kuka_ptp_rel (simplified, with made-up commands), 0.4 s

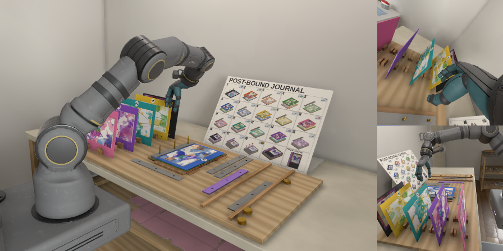R joints 31 41 48 69 11 68 -60, 541 111 1002, -16 12 -98, 39 92 5, 49, tips 13 11 105, 18 74 106, 4 71 106. Torso joints 488. Base. Camera -279 -631 1254, 75 60 -28, 64 -77 5

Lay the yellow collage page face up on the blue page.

PTP_REL {A1 -7.28, A2 -5.21, A3 -5.56, A4 -0.23, A5 0.79, A6 -9.39, A7 24.22}
GRIP(21.6)
SET_thumb({thumb_x -0.1, thumb_y 4.8, thumb_z 0.1})
SET_index({index_x 0.0, index_y -14.5, index_z 0.4})
SET_middle({middle_x 0.0, middle_y -8.7, middle_z 0.1})
